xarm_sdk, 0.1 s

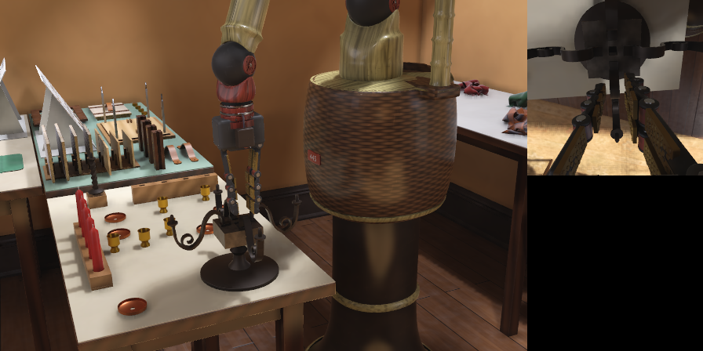R 507 242 936, -2 0 -100, -100 8 2, 25. Base. Camera 958 1289 1378, -41 -86 -32, -90 44 -3
arm.set_servo_cartesian([507.4, 242.1, 936.5, 178.7, 0.1, -94.9])
arm.set_gripper_position(160)
base.move(0.0, 0.0, 0.0)

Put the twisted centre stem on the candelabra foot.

arm.set_servo_cartesian([513.7, 221.2, 954.9, 178.6, 0.1, -94.9])
arm.set_gripper_position(251)
base.move(-0.1, 0.0, 0.0)
